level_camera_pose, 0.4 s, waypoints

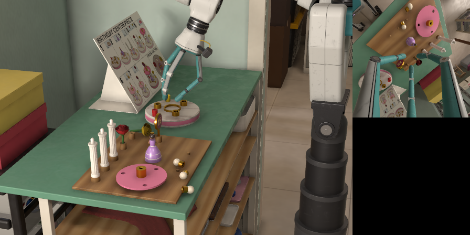R -32 615 1584, -38 92 -6, -92 -39 -5, 36, tips 0 -24 200, 21 12 200, -21 12 200. Camera 813, -1 40 92, 100 2 0
R492654646462592494408461495036t500500500i500500500m500500500

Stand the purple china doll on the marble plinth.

R487655640459590484416456467036
